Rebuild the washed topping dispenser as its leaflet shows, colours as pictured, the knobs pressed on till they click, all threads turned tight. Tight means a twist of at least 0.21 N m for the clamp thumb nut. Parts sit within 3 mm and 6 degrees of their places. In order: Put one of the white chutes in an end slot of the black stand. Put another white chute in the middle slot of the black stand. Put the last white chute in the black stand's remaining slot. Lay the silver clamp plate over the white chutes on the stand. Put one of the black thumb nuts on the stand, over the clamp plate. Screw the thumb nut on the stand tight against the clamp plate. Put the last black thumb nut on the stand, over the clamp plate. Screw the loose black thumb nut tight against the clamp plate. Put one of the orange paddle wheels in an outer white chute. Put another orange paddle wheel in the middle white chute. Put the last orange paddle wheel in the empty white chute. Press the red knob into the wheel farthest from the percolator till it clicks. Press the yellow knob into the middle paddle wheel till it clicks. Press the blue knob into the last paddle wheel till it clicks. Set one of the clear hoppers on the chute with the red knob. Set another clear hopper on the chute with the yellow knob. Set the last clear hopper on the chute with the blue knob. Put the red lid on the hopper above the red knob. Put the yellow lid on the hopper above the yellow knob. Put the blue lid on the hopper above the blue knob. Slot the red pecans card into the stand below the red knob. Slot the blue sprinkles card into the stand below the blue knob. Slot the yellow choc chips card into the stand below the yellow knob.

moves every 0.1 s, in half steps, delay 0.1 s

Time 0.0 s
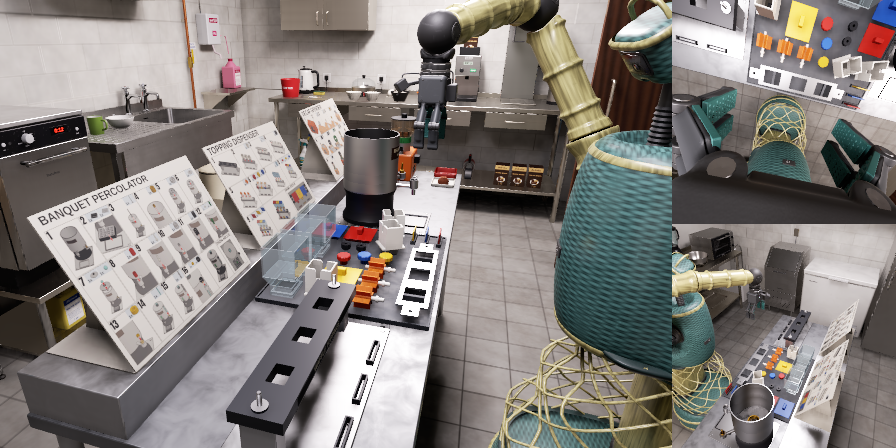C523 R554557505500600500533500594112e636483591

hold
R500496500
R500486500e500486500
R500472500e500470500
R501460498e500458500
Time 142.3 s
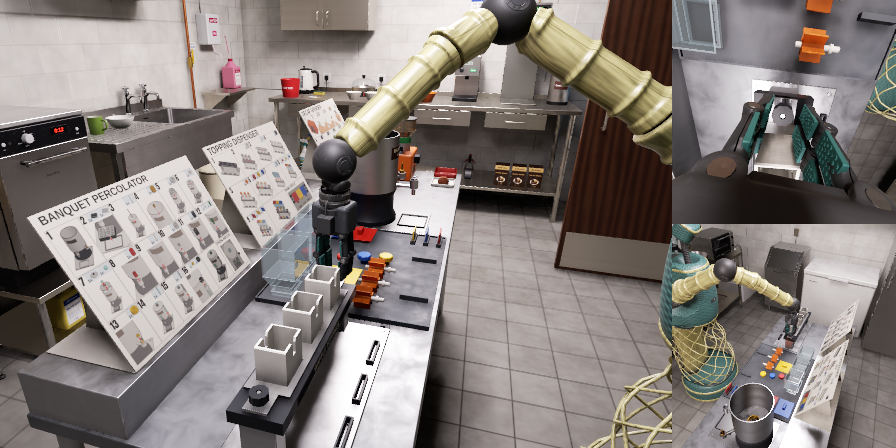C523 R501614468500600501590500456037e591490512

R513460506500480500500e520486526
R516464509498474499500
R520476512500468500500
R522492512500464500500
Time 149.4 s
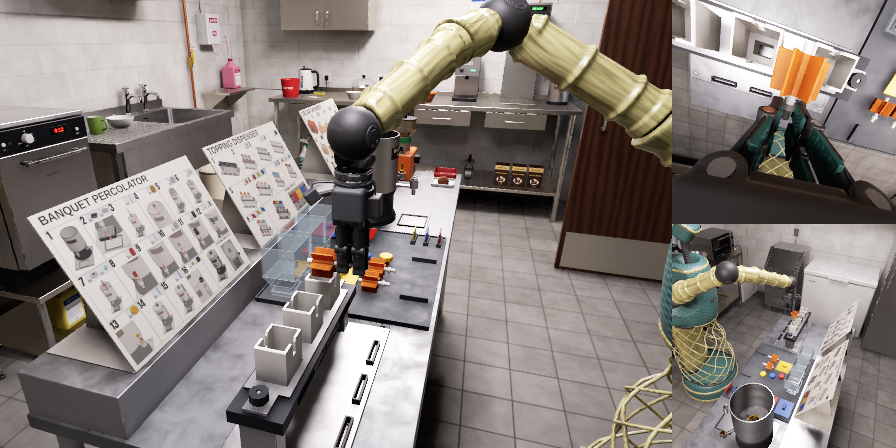C523 R506596428501600500529499596014e586496507

R456498397e463528409
R458500403e467530410
R459502408e470532411
R464508418e476534423
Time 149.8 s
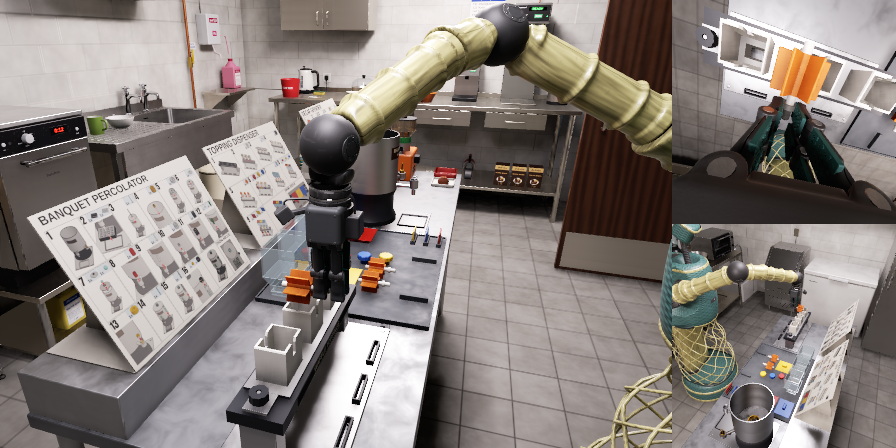C523 R497596406501600500529499596014e578502487

R469512431
R478514451
R486516467
R490514483
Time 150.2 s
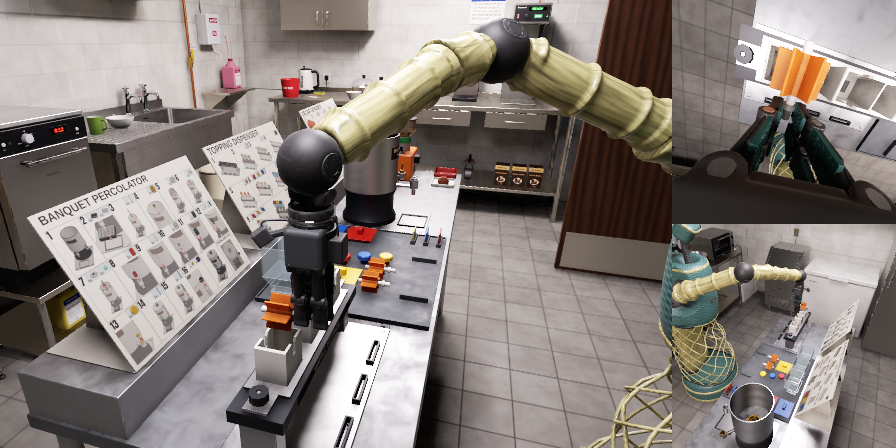C523 R492598395501600500529500596014e576508476

R496512493
hold
hold
hold
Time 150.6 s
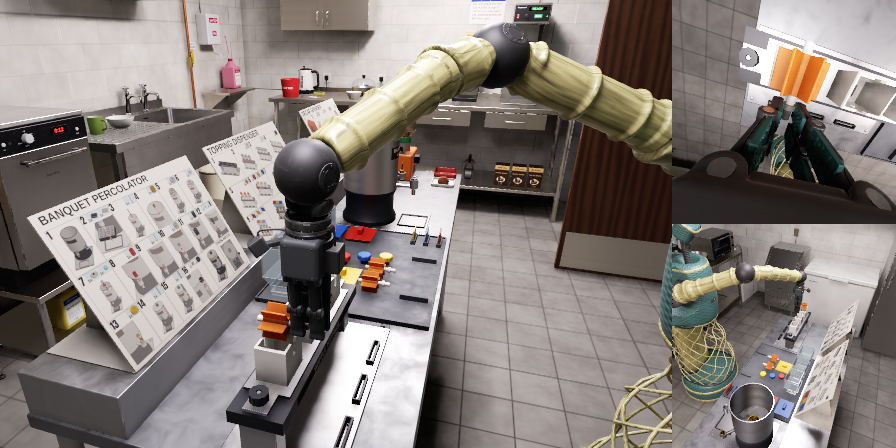C523 R491600393500600500529500596014e575509474

R500500500
hold
R499500502
R499500502
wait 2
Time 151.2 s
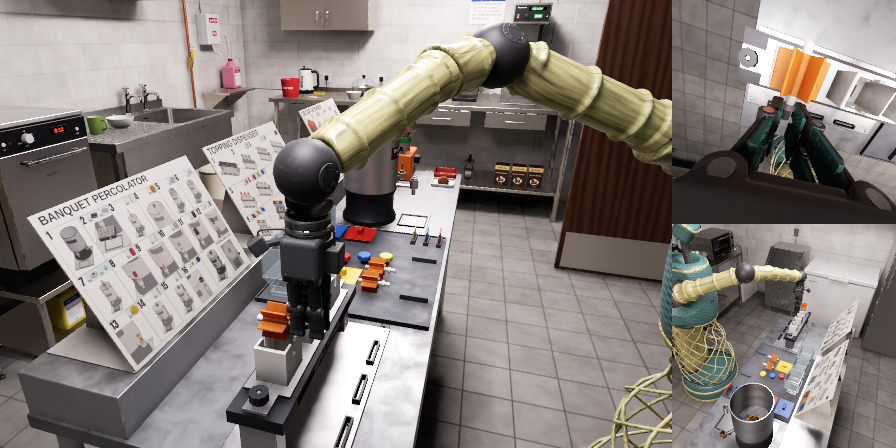C523 R491601394500600500529500596014e575510474

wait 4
R501508498
R502520499
R502530499
R501536498e491522502
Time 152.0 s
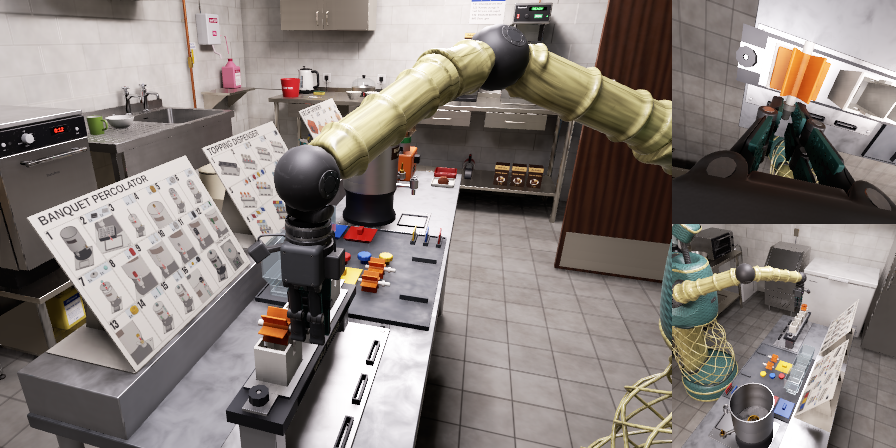C523 R491604393500600500529500596014e574511473

R500538500
R500536500
R500528500
R501518498
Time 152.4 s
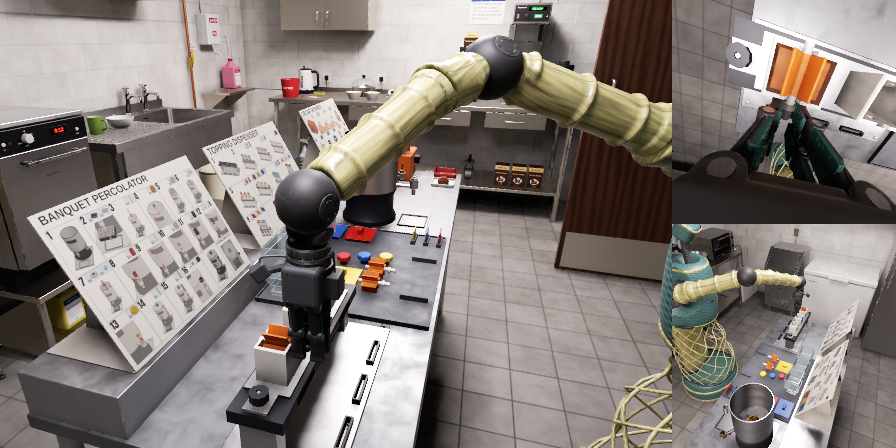C523 R491612393500600500529500596014e572515473

R500508500
hold
hold
R500500500
R500500500500500500514
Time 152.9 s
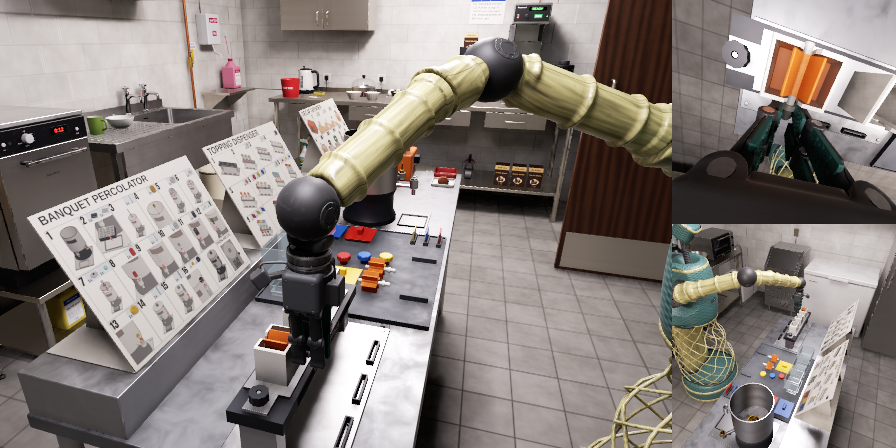C523 R491613393500600500529500596014e572516473

hold
hold
hold
hold
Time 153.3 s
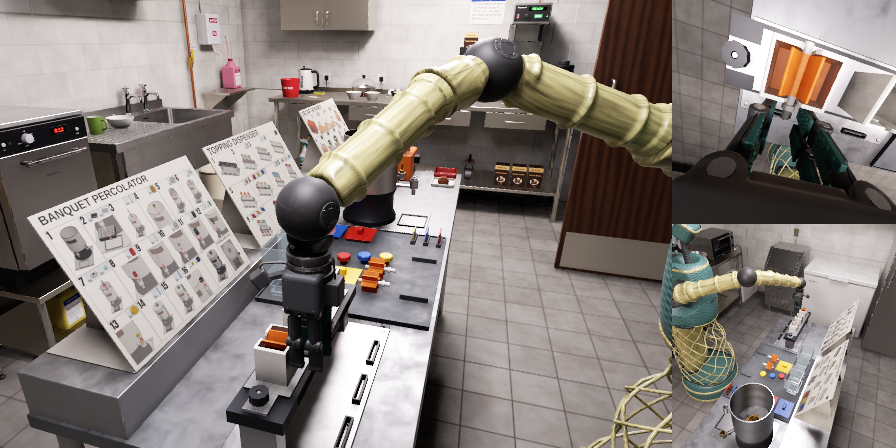C523 R491613393500600500529500596029e572516473

hold
R500486500
R500470500
R501450502
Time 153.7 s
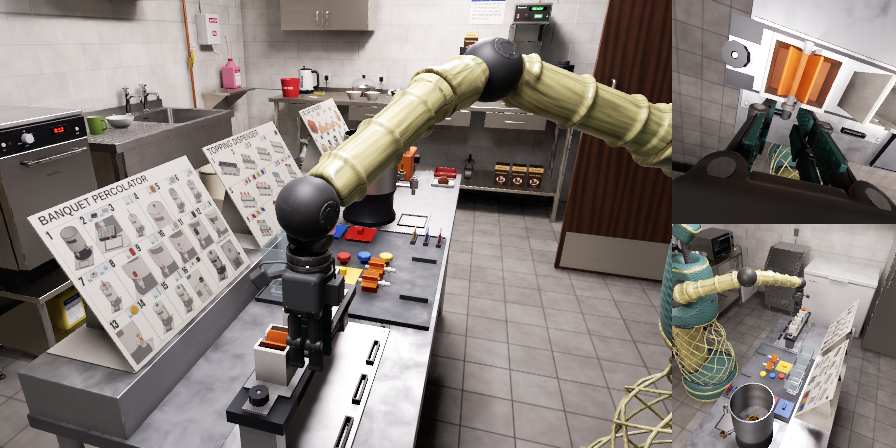C523 R491611393500600500529500596029e573514473

R504440507e511472513
R509436521e513468528
R515442537
R523458554
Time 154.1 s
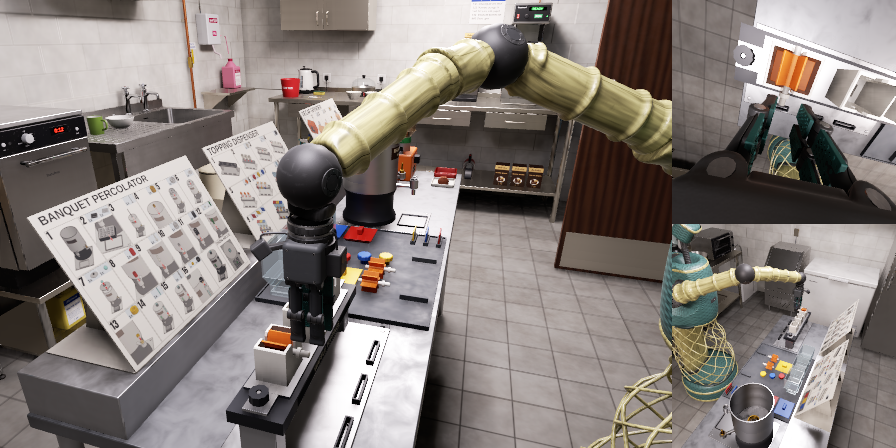C523 R492599397500600500529500596029e576506479

R529480568
R533504584e520476580
R536522595e521484591
R540532598e521488589
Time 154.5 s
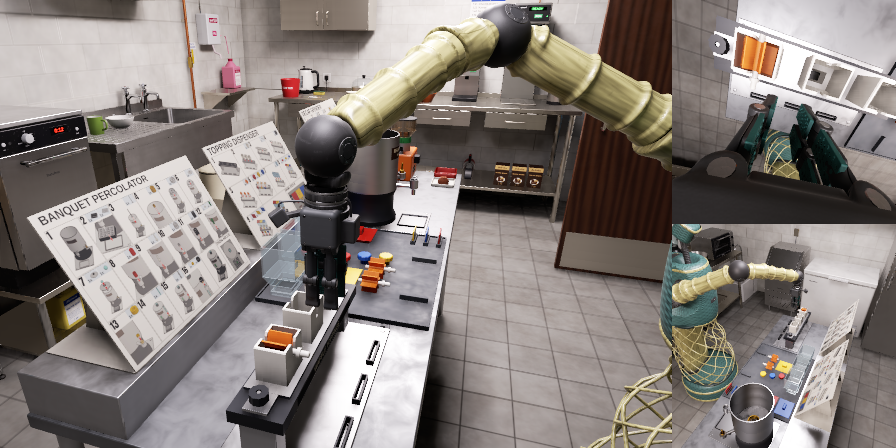C523 R498596410500600500529500596029e580501490

R540532598501500498504e526488586
R540534596e527492582
R540534598e530494581
R539534600e530496579
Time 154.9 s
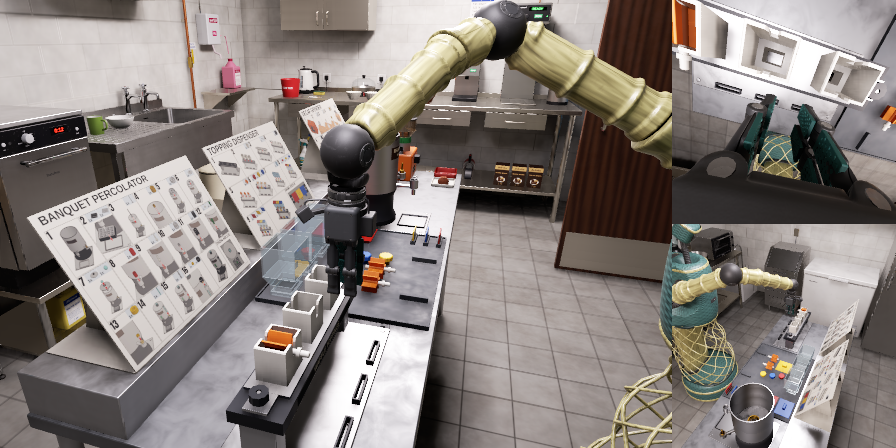C523 R507604433500600500529500596033e587498514

R540534598e532500579
R540534596e533502575
R538534595e536502574
R540534598e538504573
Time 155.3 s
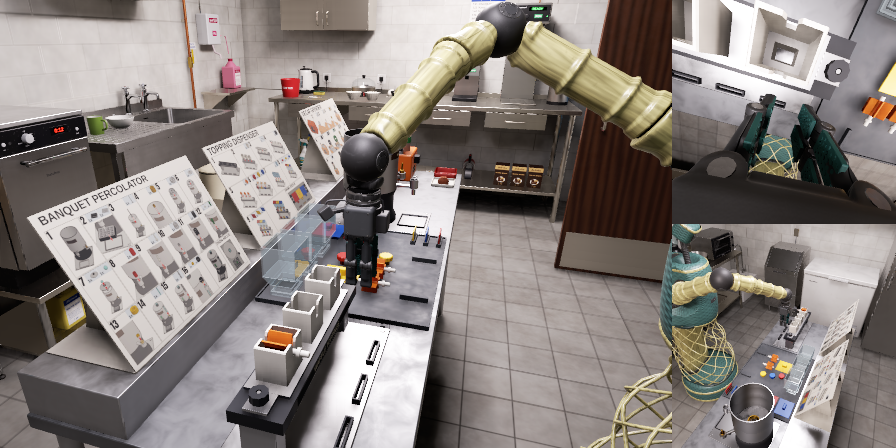C523 R515611452500600500529500596033e592498527

R540534598e541506571
R540534598e543506570
R540534598e543510570
R540534598e546512568
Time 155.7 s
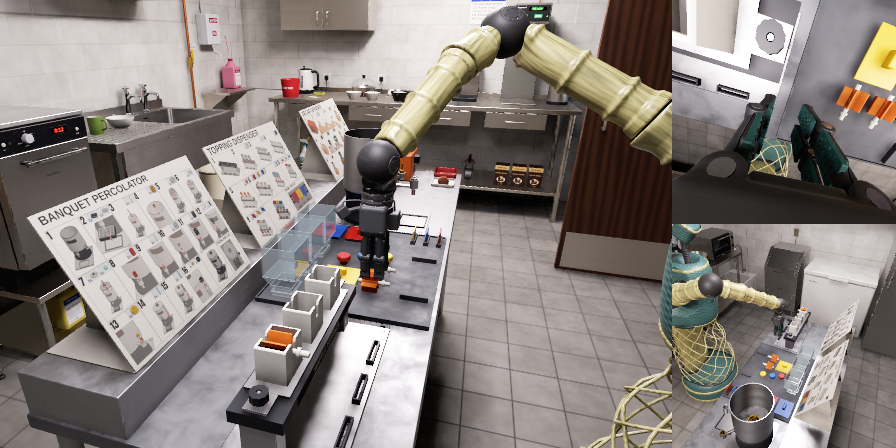C523 R524619476500600499529500596033e603500546

R540534598e546514567
R540534598e549516565
R540534596e550516561
R537532591e549518557
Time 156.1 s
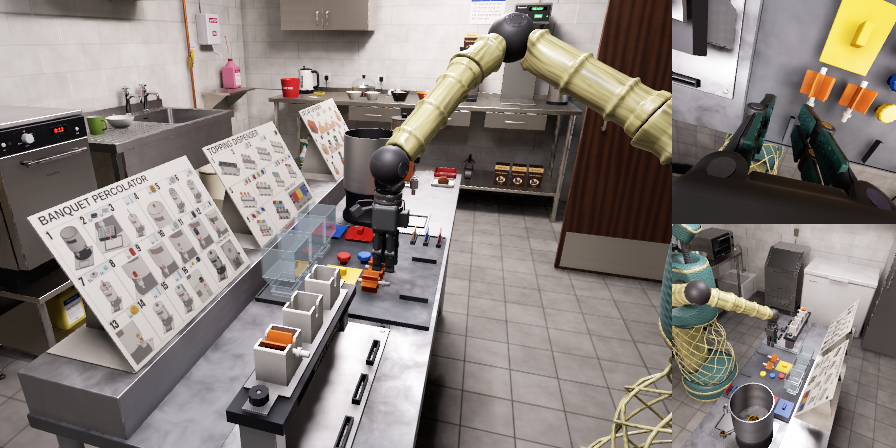C523 R532626495500600499529500596033e611502557

R534528586e548516553
R529524574e540516542
R525522561e534514534
R519518545e526510526
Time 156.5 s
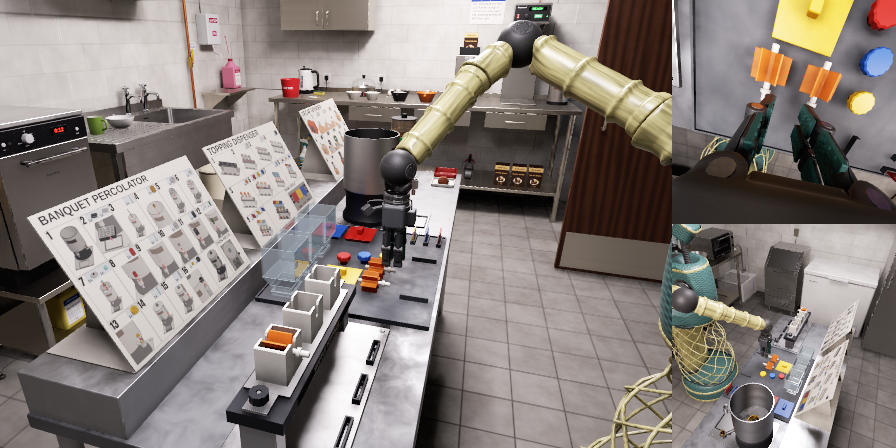C523 R539632514500600499529501596033e621506569

R514512531e518506517
R507506519e510502509
R504502509e507502506
R501500502
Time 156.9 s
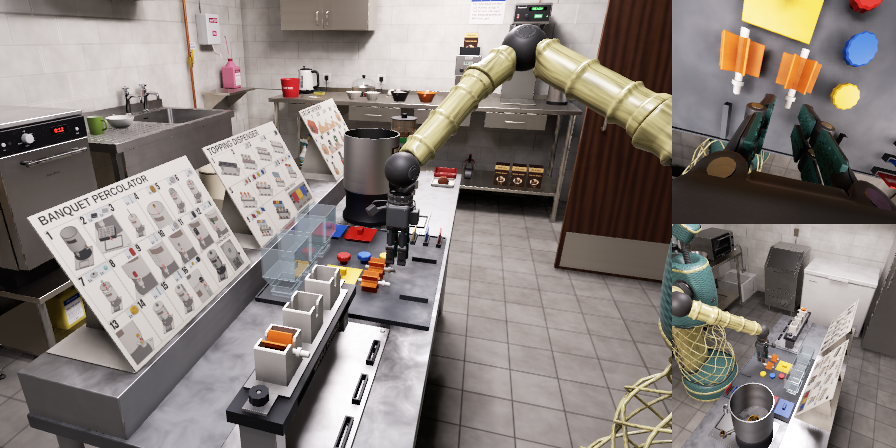C523 R542635521500600500529500596033e626508573

R502500501
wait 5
R501498498
hold
hold
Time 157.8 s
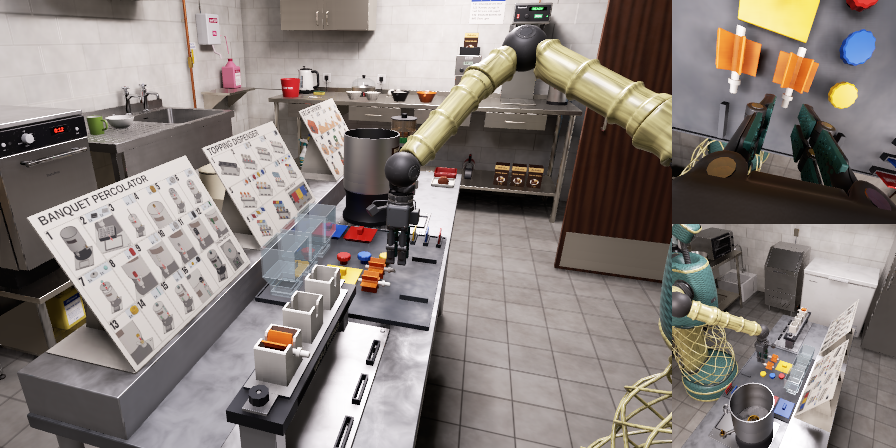C523 R542635522501600500529500596033e626508574

hold
R499518498
R499534498
R501540498
R501534498
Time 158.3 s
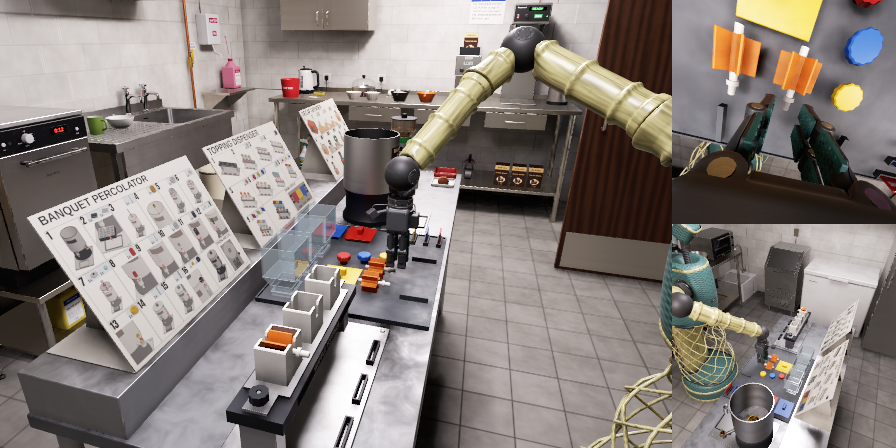C523 R542640522501600500529500596033e623510573

R501526498e491516502
R501516498
R500508500
hold
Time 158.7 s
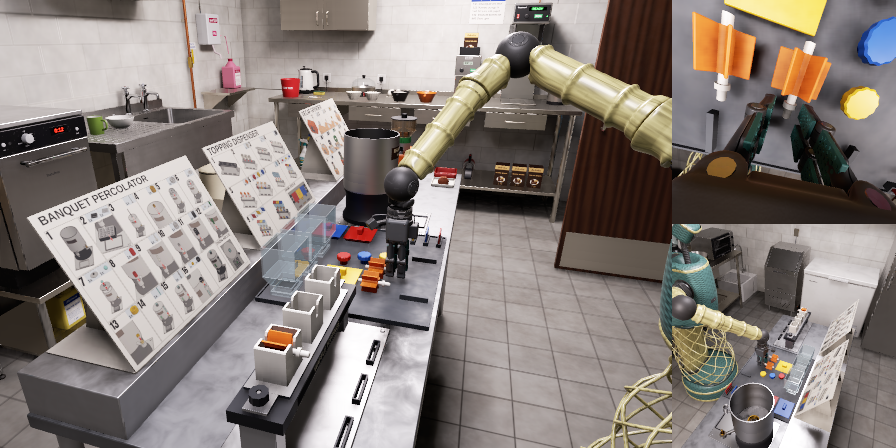C523 R542645521501600500529500596033e622513573

hold
R499498498499500502475
hold
hold
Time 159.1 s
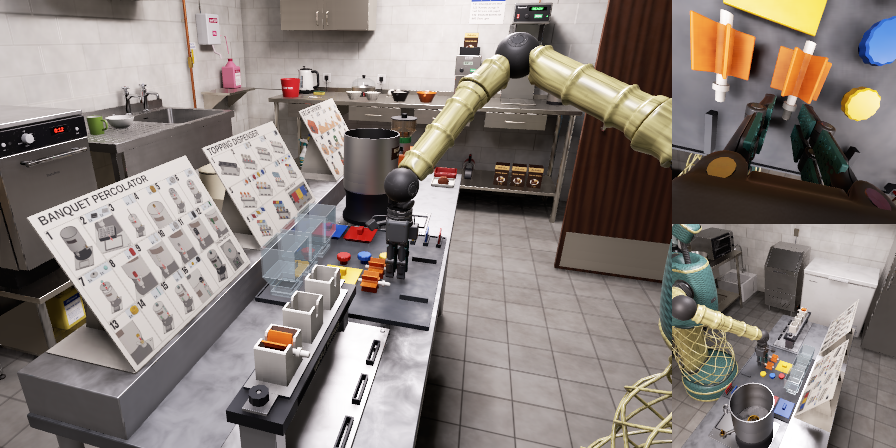C523 R542645521500600500529500596023e622513573

hold
hold
hold
R500486500
R500470500
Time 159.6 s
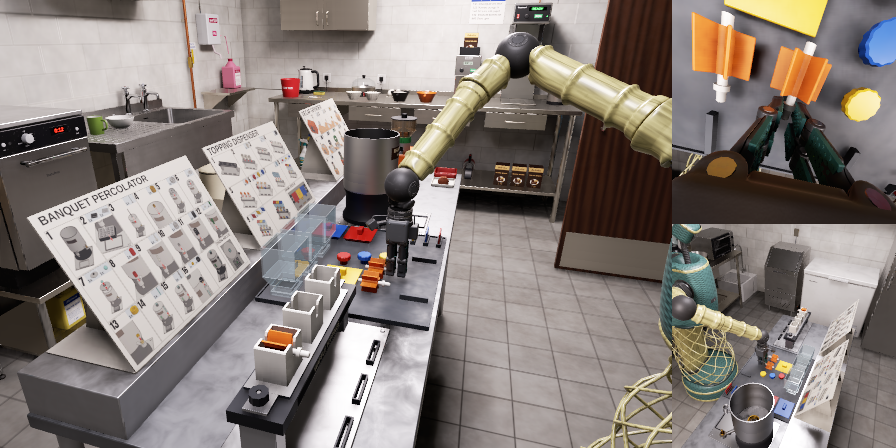C523 R542644521500600500529500596014e622512573

R501448496
R498434491e522472502
R494418484e521468498
R488410474e515462490
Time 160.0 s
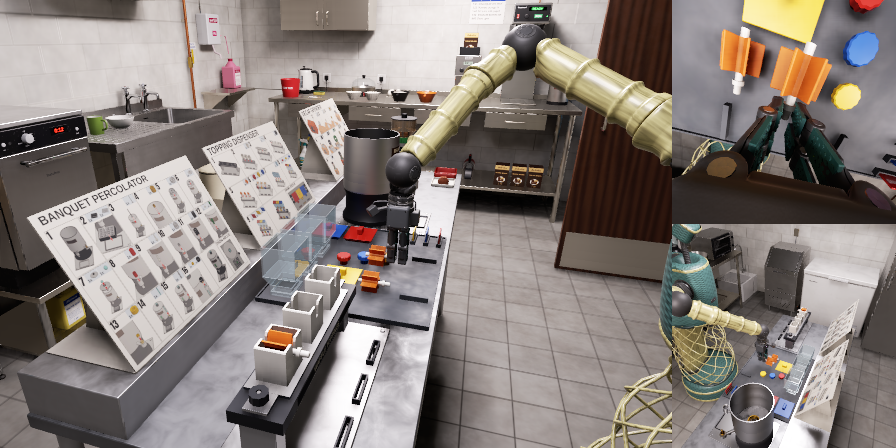C523 R542633520500600499529501596014e626508573

R482412460e502460478
R476420444e486462467
R470436428e470468457
R464448413e457472447
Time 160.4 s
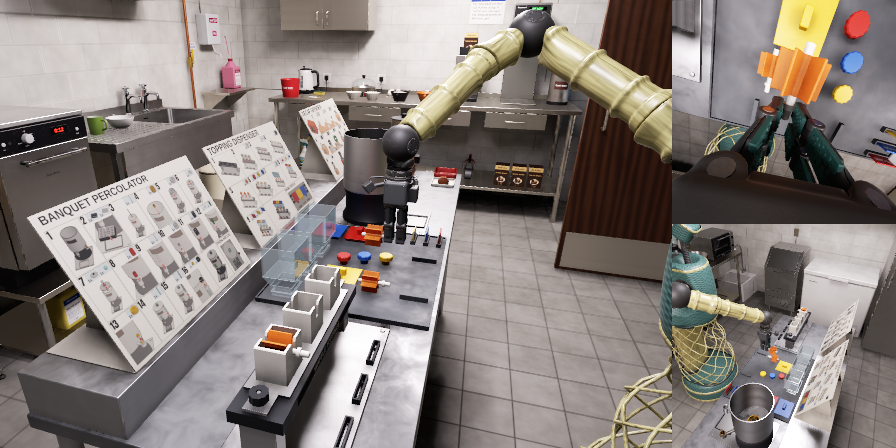C523 R537614508500600500529500596014e625498566

R460460404e447478438
R457468401e443482435
R459472400e444486433
R457474399e446488431
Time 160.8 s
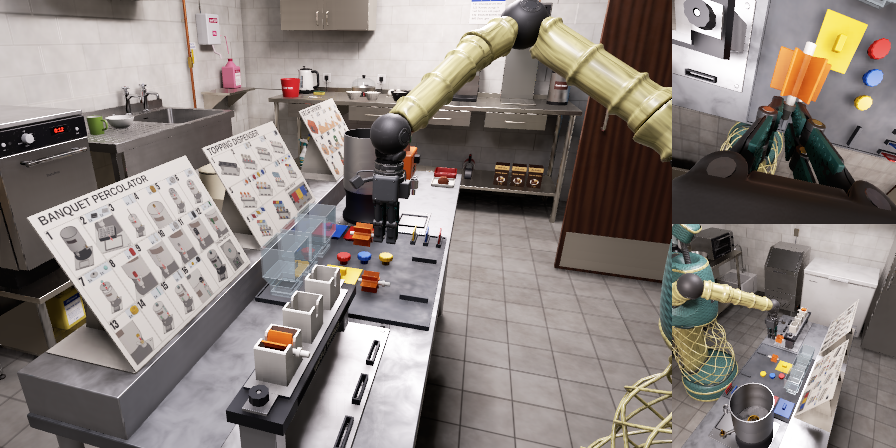C523 R529607490500600500529500596014e616494556

R459476400e447492429
R458474397e449494428
R457472399e452494427
R459474400e452498425
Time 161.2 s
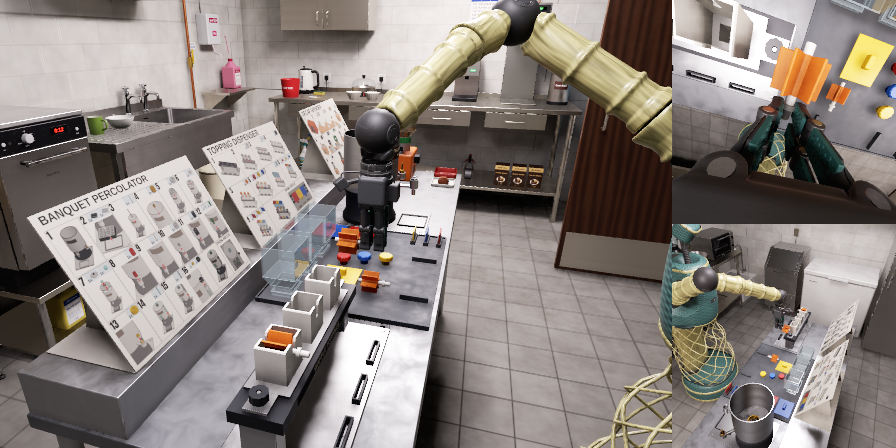C523 R520601468500600500529500596014e604492540

R459474400e455500423
R457474399e458502420
R457474399e460504420
R459476400e460508419
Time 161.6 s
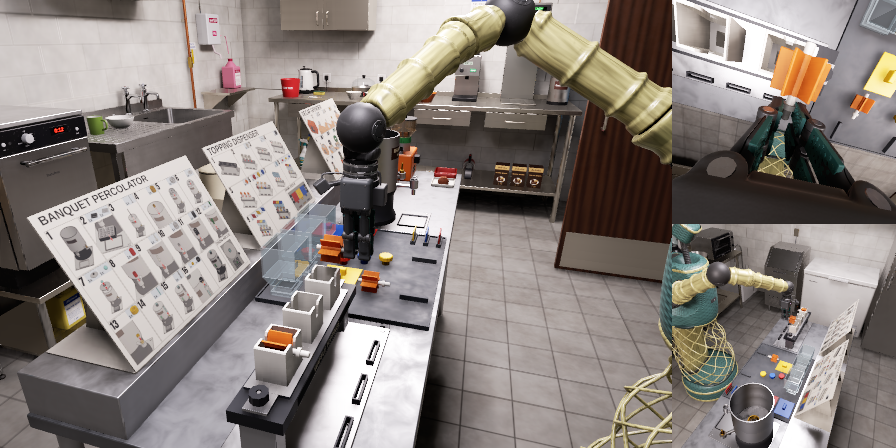C523 R510595444501600500529500596014e592492519

R461486406e463512422
R464496413e464518426
R470508428e469520438
R477518442e474522449
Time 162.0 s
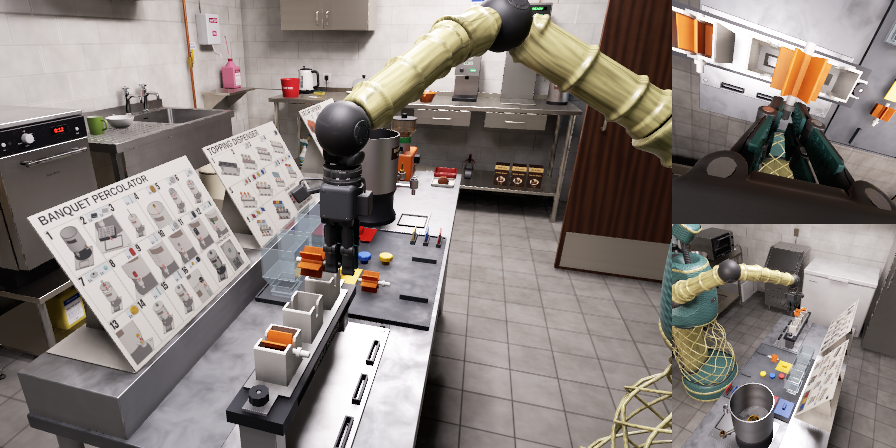C523 R502594425501600500529500596014e585496503

R484524460
R490524476
R497520489
R499514496
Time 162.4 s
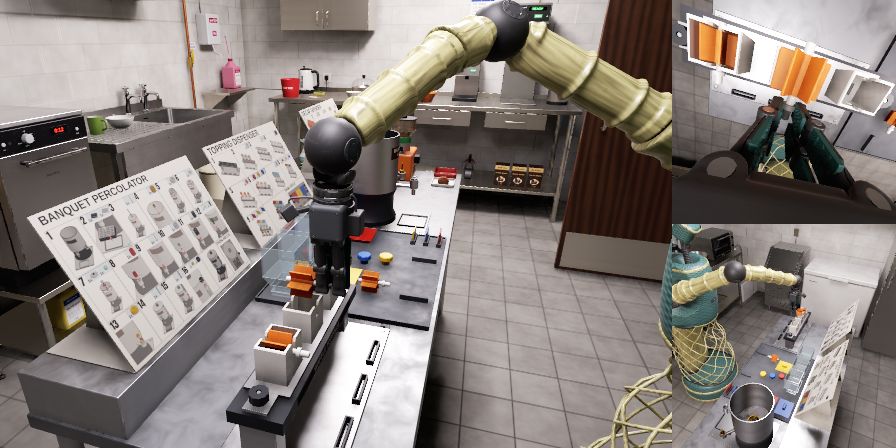C523 R499599419500600500529500596014e582499497

hold
R500502500
hold
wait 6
R500506500
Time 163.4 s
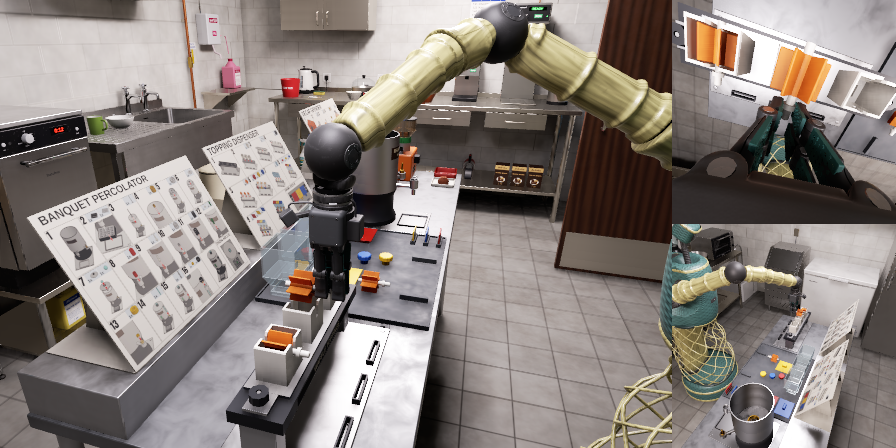C523 R499600419500600500529500596014e581500497

R499516502
R500530500
R502538501e489520501
R502542501
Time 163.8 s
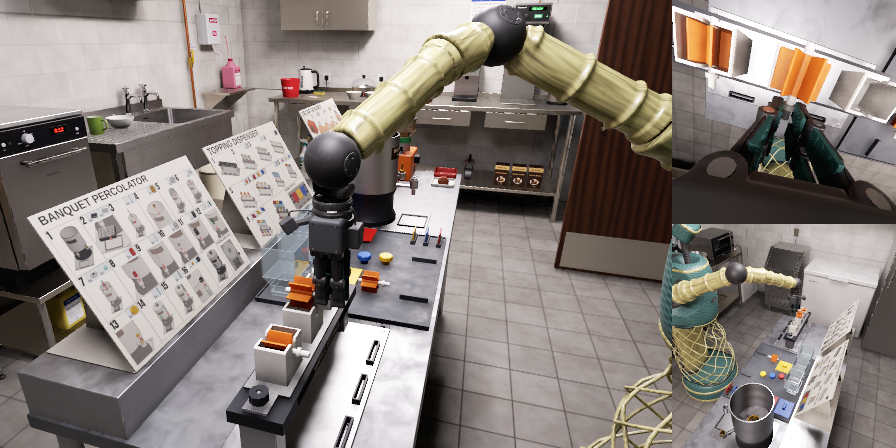C523 R499605419500600500529500596014e581501496

R500540500
R501530498
R501520498
R500510500
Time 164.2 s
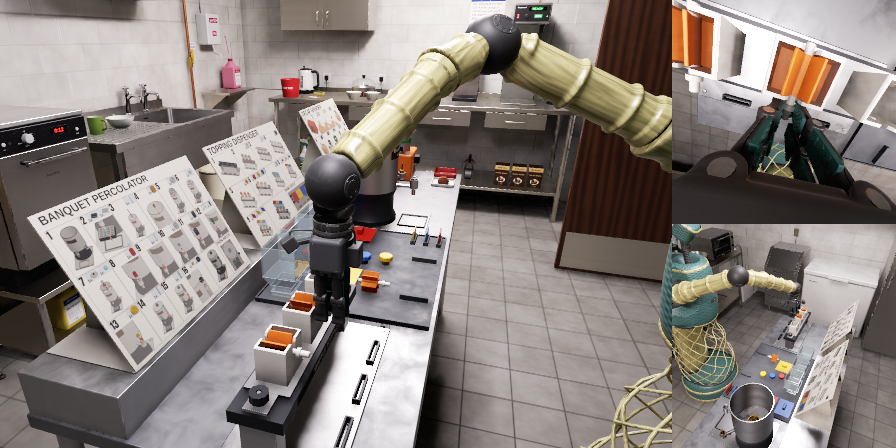C523 R499612419500600500529500596014e578505496

hold
hold
hold
R500500500500500500513
hold
